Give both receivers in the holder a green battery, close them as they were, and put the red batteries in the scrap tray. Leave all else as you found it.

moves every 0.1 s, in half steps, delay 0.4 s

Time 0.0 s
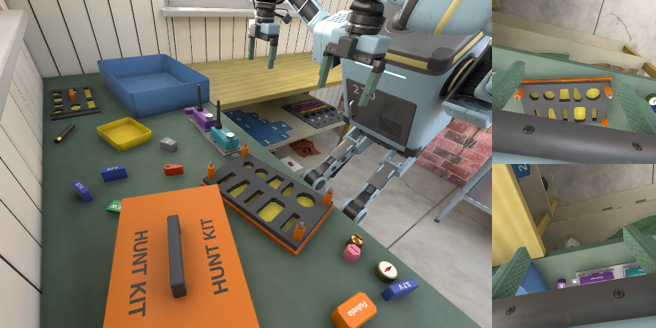C538 R517555473500600500555500417110e539492546 L558545383499600500555500417110e618505336

hold
B503498500
B511494500
B523488501
B534482501
B543477501
B549474501
B553472502
B555471502
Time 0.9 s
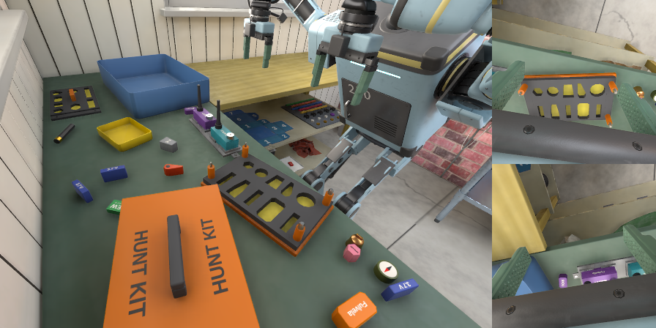C538 R507555472500600500555500417110e528492545 L549545382499600500555500417110e608505335

B554471501
B550473501
B544476501
B537480501
B527486501
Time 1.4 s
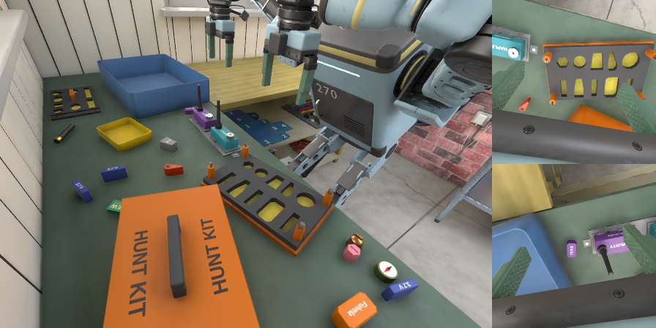C538 R473555468500600500556500417110e495492542 L516545378499600500556500417110e576505332

B517492501
hold
hold
hold
hold
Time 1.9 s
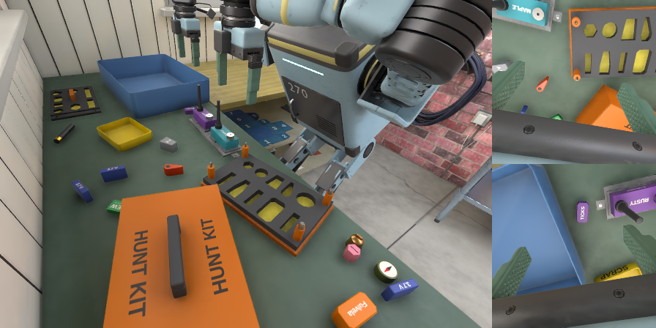C538 R452556465501600501556500417110e474492539 L495545376500600500556500417110e555505330

hold
hold
hold
hold
E508507
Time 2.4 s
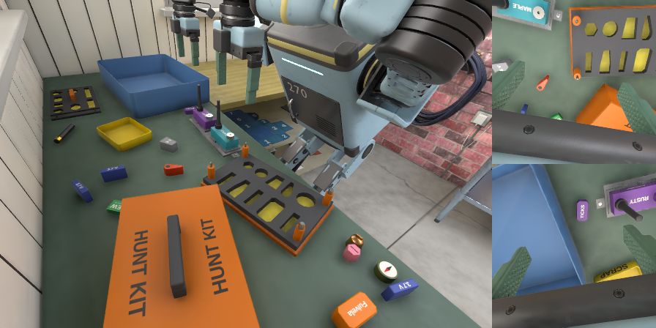C538 R453555465500600500556500417110e474492539 L496545376499600500556500417110e556505330

E525522
E540536
E539535
hold
hold
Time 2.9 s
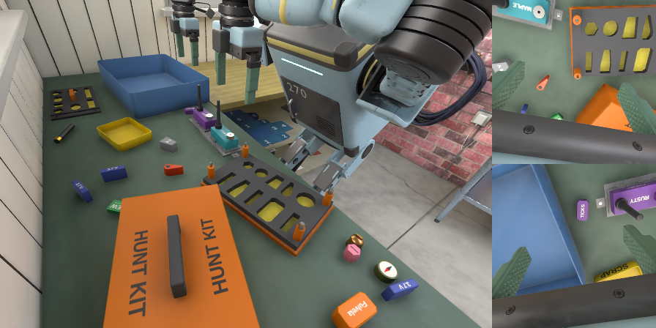C538 R453555465500600500556500417110e474492539 L495545376499600500556500417110e556505330

hold
hold
hold
hold
hold
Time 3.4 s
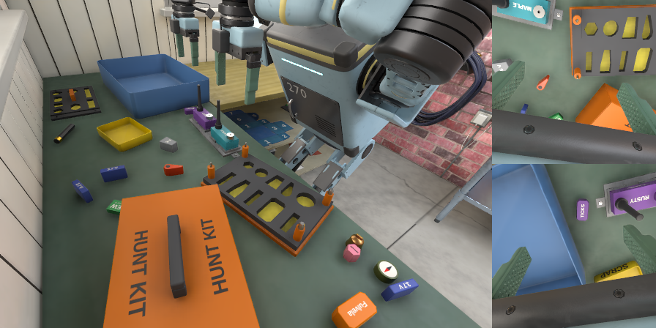C538 R453555465500600500556500417110e474492539 L495545376499600500556500417110e556505330

hold
L500500504502500501500
L500500509506498501500
L501502513511496500500
L500502520514496502500e504502495
L501500527519494502500e507502494
L502496534523492502500e504504495
L500496539526490501500e508506493
L500492544530488501500e511506490
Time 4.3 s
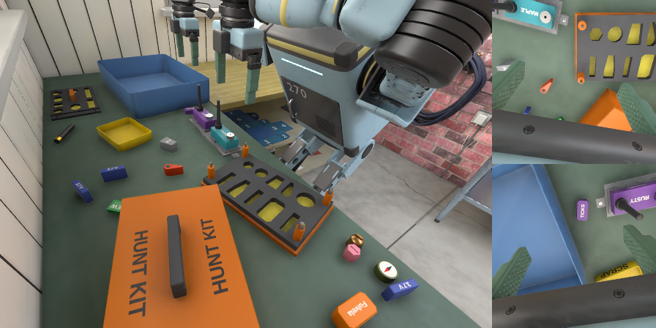C538 R453555465500600500556500417110e474492539 L495545379498600507558507419110e556506329

L501486547535486500500e512510488
L501480551539484500500e513512486
L501474555543482497500e513514486
L500464555546478495500e513514486
L498456554550476492500e515514485
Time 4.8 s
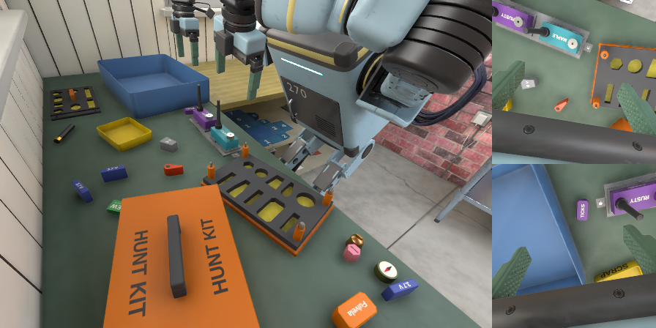C538 R453555465500600500556500417110e474493539 L496543390495594533565528430110e559508327

L495446550552474491500e518514484
L491438544556470488500e521516483
L488430536559468485500e521518483
L484424526561468481500e523518482
L479416513563466478500e523520482
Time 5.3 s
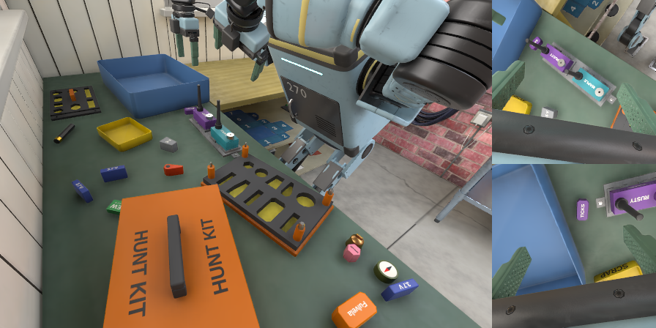C538 R453555465500600500556500417110e474492539 L495532405488571570579549464110e562511323

L473414501564464474500e523522482
L469416486566462470500e525522483
L464418468567460469500e527520484
L460424452568460465500e529518484
L457436435570462461500e529522484
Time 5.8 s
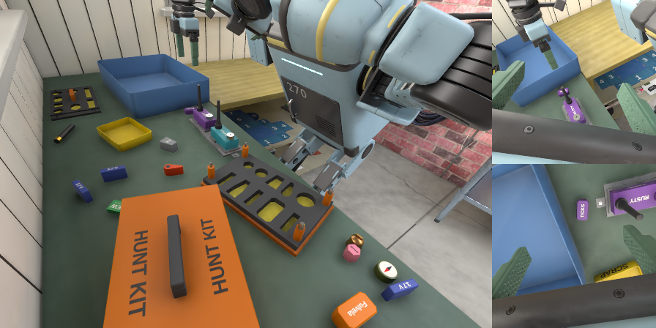C538 R453555465500600500556500417110e474492539 L490511411470526592591537519110e568516318

L455452420571462459500e529526484
L453466409570460457500e528524486
L457484400571460455500
L461504392569460454500
L467526389568460452500e531518490
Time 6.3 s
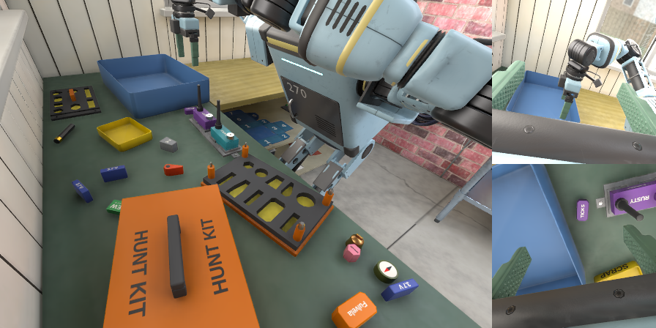C538 R453555465500600500556500417110e474493539 L479491396438484577578478558110e576521314

L475544390566460451500e528520491
L486566395565460448500e530518492
L499578399562460449500e532516492
L511594406561462448500e531516494
L526600417556462448500e530514496
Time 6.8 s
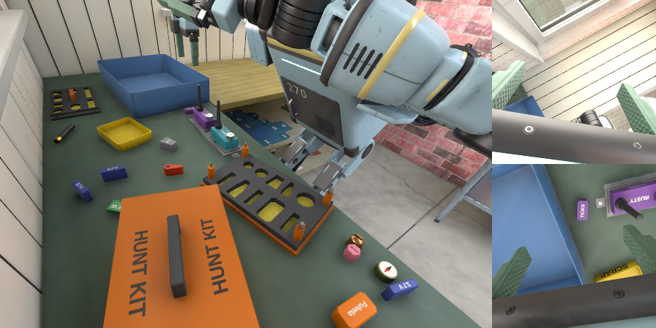C538 R453555465500600500556500417110e474492539 L469495366408482534532415542110e585526311

L538608429552462449500e530514496
L550608442550462448500e526514496
L563606454545462448500
L573604465543464449500
L582596473538466449500
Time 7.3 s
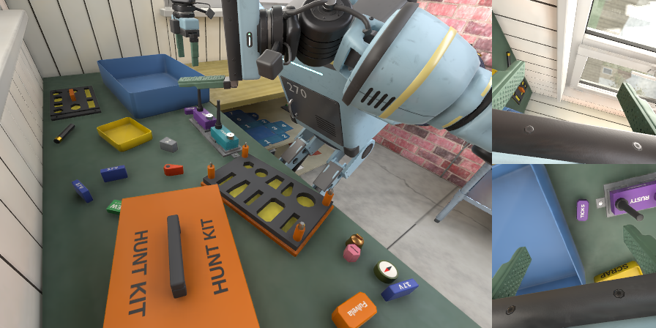C538 R453555465500600501556500417110e474493539 L474521342402522498479403489110e594530310

L587588482534468449500
L589578492530470452500e522512499
L591568497527472455500
L591558502522476455500
L590548505519478458500
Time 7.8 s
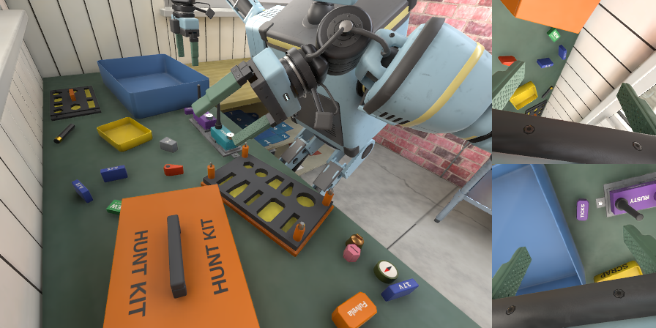C538 R453555465500600500556500417110e474492539 L495548333427567486450435442110e602532309

L586538508517480462500
L582530508515482463500
L576524508511486466500
L567518508509488469500
L558512507508490473500e508508501
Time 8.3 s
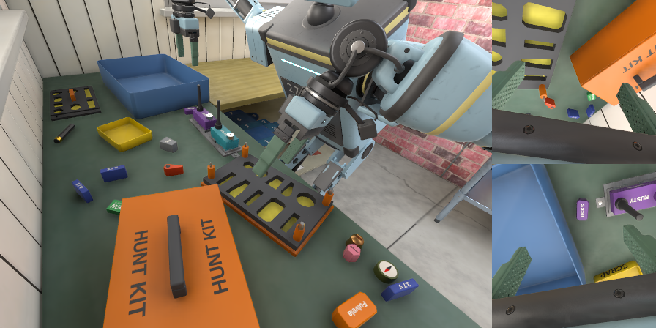C538 R453555465500600500556500417110e474493539 L520564334463592491448472419110e609534310

L552508506505490478500e508510501
L543506506504492482500
L535504505505496485500
L525502503503496488500
L516500503501498492500
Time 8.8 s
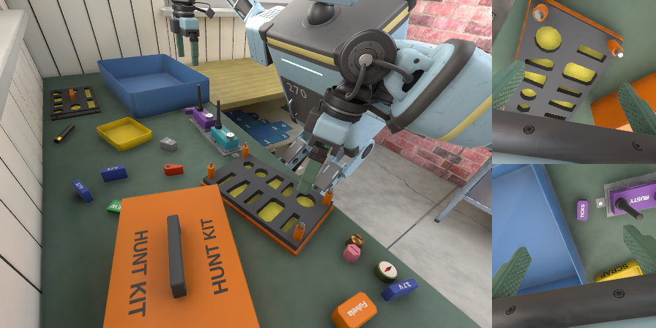C538 R453555465500600500556500417110e474492539 L538569336490599497453493412110e612536310

L508500501
L502500501501500498500
hold
hold
hold
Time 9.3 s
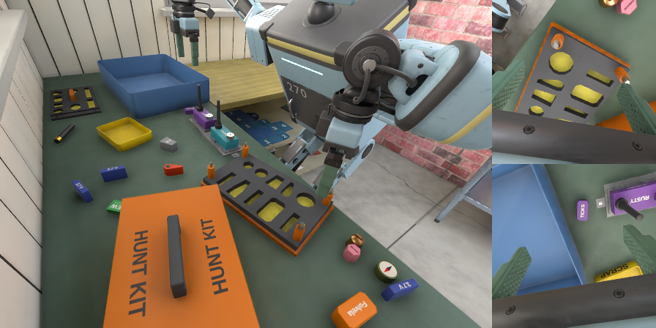C538 R453555465500600501556500417110e474492539 L544569337500600500455499411110e613536310

hold
R498500504500502500500
R497498507500506500500
R495496511497510501500
R493496515497514501500
R493496521498516499500
R491496525496520498500e514508524
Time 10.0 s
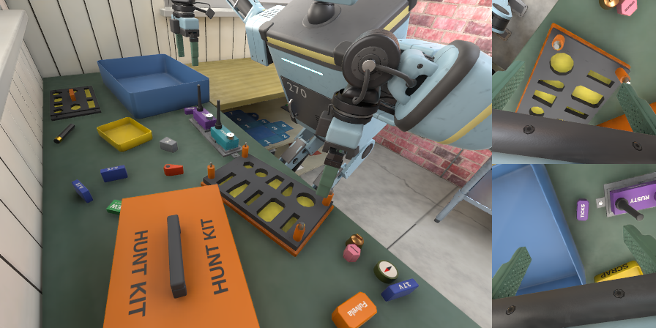C538 R453555466500600500555500416110e474493540 L544569337500600500456500410110e613536310

R490496526496522500500e516510527
R491498529494524499500e516516529
R491498529495528498500
R491498531493530497500
R492502532493532497500e517530536
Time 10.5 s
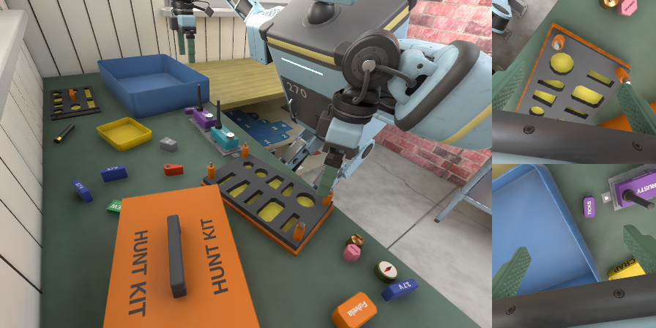C538 R450554471500600497541497409110e477495546 L544569337500600500456500410110e613536310

R495504531492532494500e518530534
R496506529492534494500e514536533
R497508527491534491500e511542534
R499512522489534491500e508548530
R499514517490534489500
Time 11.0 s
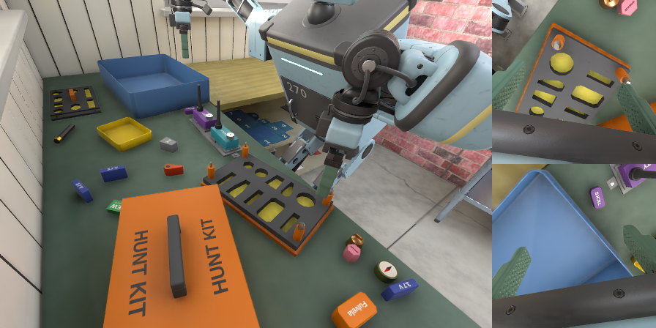C538 R448554480501600490514490401110e481503556 L544569337500600500456500410110e613536310

R501518512491532487500
R504518506491530487500e498550514
R505520498491528485500e492558512
R506520492492528483500e487558505
R507520484492526483500e483558499
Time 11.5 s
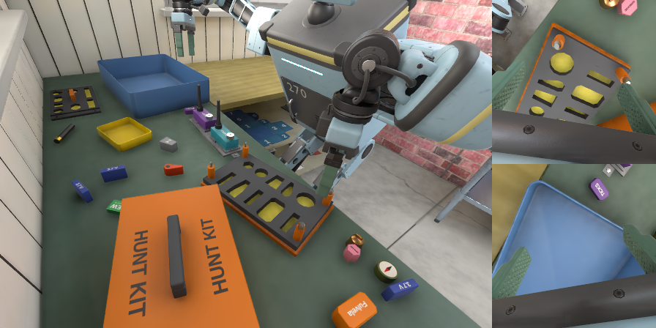C538 R448557486505598479480481404110e483516563 L544569337500600500456500410110e613536310

R509518475492522483500e477556492
R509516469495520482500
R511514466497518483500e470548480
R513512462500516485500e466542474 Le501500498
R513508456502514486500e462536468
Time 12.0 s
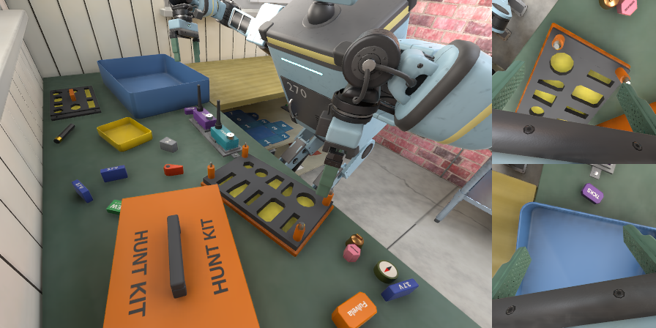C538 R449562483513594469453478415110e480532564 L544569337500600500456500410110e613536310

R515504452504512486500e461526465
R517502453505510489500e460520458
R517498453506508492500e460514453
R517496453510508493500e461504454
R518494455511508496500e464496453
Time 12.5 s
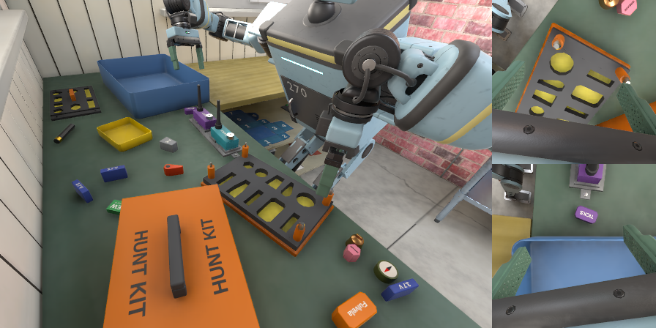C538 R453565473522591465437486424110e470543556 L544569337500600500456500410110e613536310

R519494458512508499500e467488452
R517492462513508499500e468482450
R516490465514508502500e470480454
R515490467515508505500e473476453
R513488471515508507500e477474454
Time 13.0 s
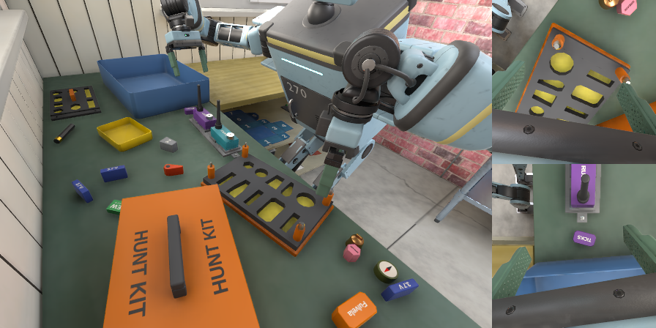C538 R458565460525592471430497429110e459544543 L544569337500600500456500410110e613536310

R511488474514508508500e481468459
R512490479514508508500e485464460
R511488481513508510500e487468466
R507490484512508512500e491468467 Le500500500
R506490487510508511500e494468473
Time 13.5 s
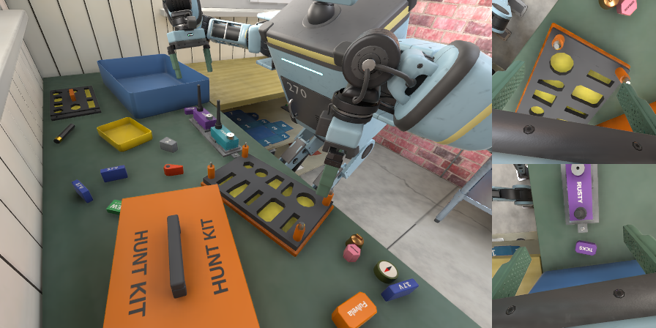C538 R462562451520597483424504435110e452537530 L544569337500600500456500410110e613537310

R504490491509508509500e495470476 Le503492499
R503492493509508509500e498470479
R501492492507506510500e498476479
R502494495506504507500e500478485
R502496496506504507500
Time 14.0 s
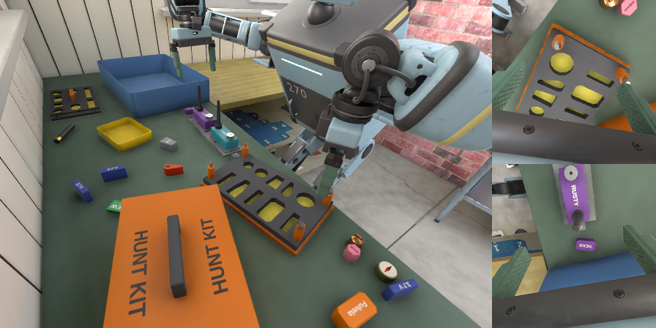C538 R464559446509599494419503441110e450528522 L544569337500600500456500410110e613536310

R499496497504504506500
R501496498
hold
R500500500
hold
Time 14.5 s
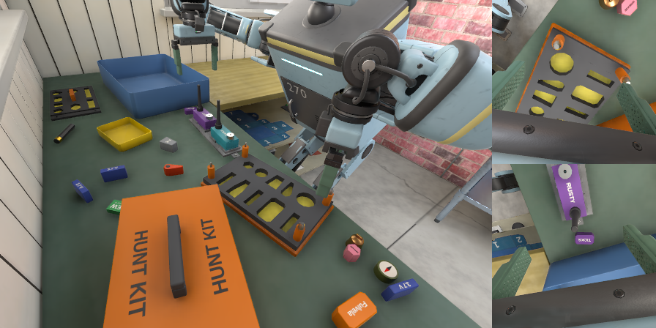C538 R464557445501600500416501446110e450522518 L544569337500600500456500410110e613536310

hold
R500510500502504501460e502494501
R500520500502506501460e502494505
R501522498500506500460e502496505
R502520501500506500460e502498505
R502512501500504500460e501500503
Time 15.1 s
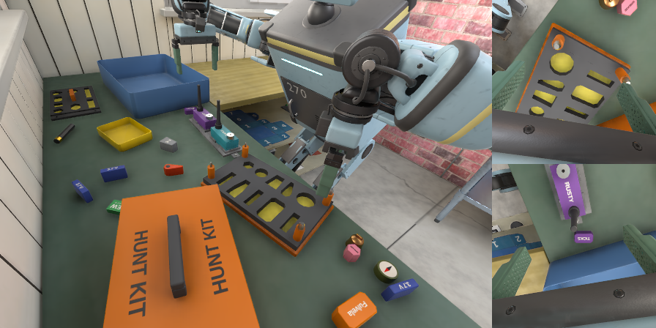C538 R464558445500600501415501447102e450521518 L544569337500600500456500410110e613536310

R500504500500500500467e501498498
hold
hold
R500518500
R500538500
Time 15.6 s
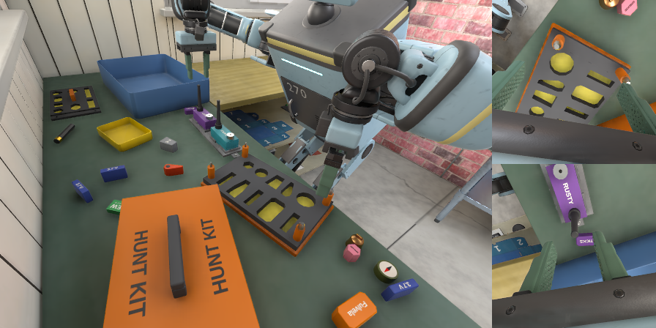C538 R465562445500600501413501450030e450521518 L544569337500600500456500410110e613536310

R498564499498502499500
R497582501
R499572502
R500550500
R500528500
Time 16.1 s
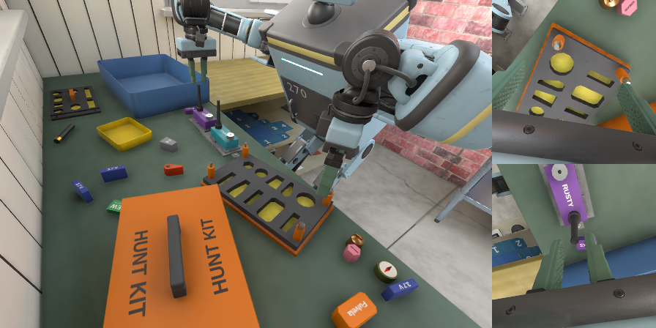C538 R464570444500600501413501451025e450525519 L544569337500600500456500410110e613536310

R500516500
hold
R498502499
hold
R500500500
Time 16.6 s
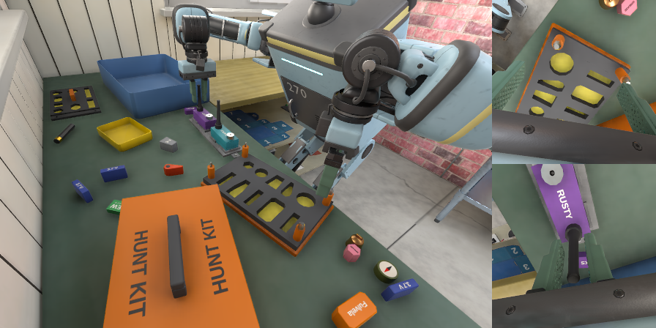C538 R464583445501600500413501451025e449531520 L544569337500600500456500410110e613536310

R500500500500500500475
hold
hold
hold
R500500500500494500500e498494499
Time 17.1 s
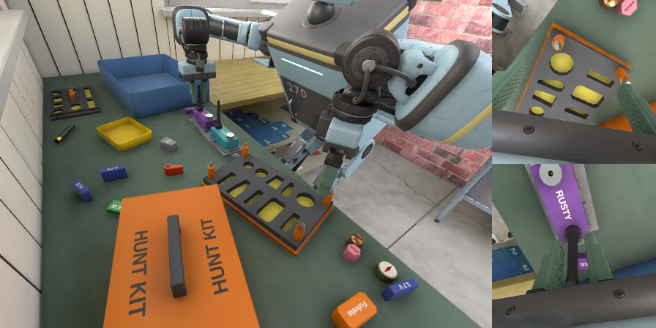C538 R464583445500600500413501451017e449531520 L544569337500600500456500410110e613536310

R500500500500458500500e500494500
R500500500500418500500
R500500500500400500500
R500500500500398500500
R500500500500396500500e499500502
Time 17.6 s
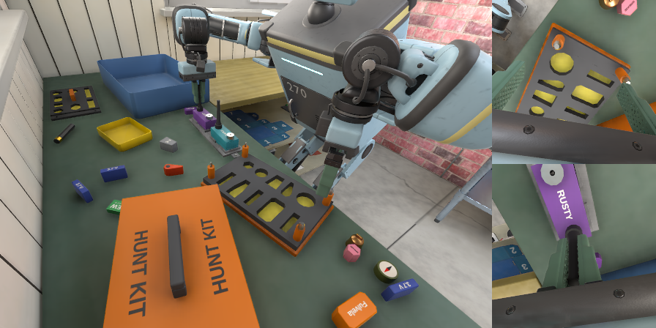C538 R464583445501600500420501440010e449530520 L544569337500600500456500410110e613536310

R500500500500396500500
R500498500500398500500
R498498499500398500500
R498500499500398500500e500500496
R500500500499398502500
